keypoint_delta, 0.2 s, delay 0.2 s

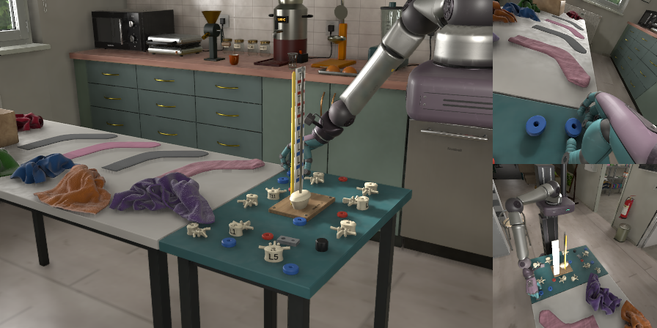R 131 555 1571, -25 95 -22, -66 0 75, 27, tips 16 18 107, 16 76 108, 6 44 74, -10 40 66, -21 39 60. Base. Camera 561, 0 32 95, 100 1 0

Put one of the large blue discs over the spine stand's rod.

R500504501503501496497501503t500500500i500500500m500500500l500500500 B500500500
